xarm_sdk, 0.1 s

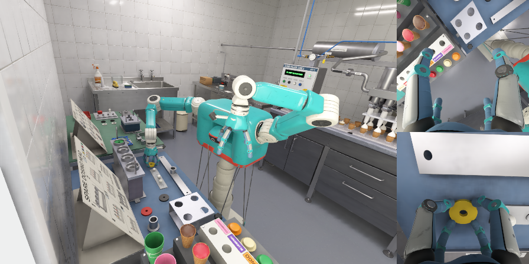R 398 -300 13, 0 0 -100, 81 59 0, 46, tips 0 -29 123, 30 0 123, 0 30 123, -30 0 123. L 390 322 418, 0 0 -100, 0 -100 0, 126, tips 0 73 123, 73 0 123, 0 -73 123, -73 0 123. Base. Camera 918 712 736, -61 -68 -39, -76 64 8
right.set_servo_cartesian([398.1, -299.8, 12.9, 179.8, 0.1, 126.2])
right.set_gripper_position(313)
right.move_thumb(0.0, -29.4, 123.0)
right.move_index(30.3, 0.0, 122.7)
right.move_middle(0.0, 30.4, 122.7)
right.move_ring(-29.5, 0.0, 122.9)
left.set_servo_cartesian([389.8, 321.7, 417.9, 180.0, 0.1, 0.0])
left.set_gripper_position(850)
left.move_thumb(0.0, 72.7, 123.1)
left.move_index(72.8, 0.0, 123.1)
left.move_middle(0.0, -72.8, 123.1)
left.move_ring(-72.8, 0.0, 123.1)
base.move(0.0, 0.0, 0.0)

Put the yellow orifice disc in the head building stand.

right.set_servo_cartesian([398.2, -299.2, 40.6, 179.7, 0.0, 126.2])
right.set_gripper_position(213)
right.move_thumb(0.0, -24.6, 121.9)
right.move_index(24.2, 0.0, 121.1)
right.move_middle(0.0, 23.1, 120.9)
right.move_ring(-21.6, 0.0, 121.0)
left.set_servo_cartesian([389.8, 321.5, 418.0, 180.0, 0.1, 0.0])
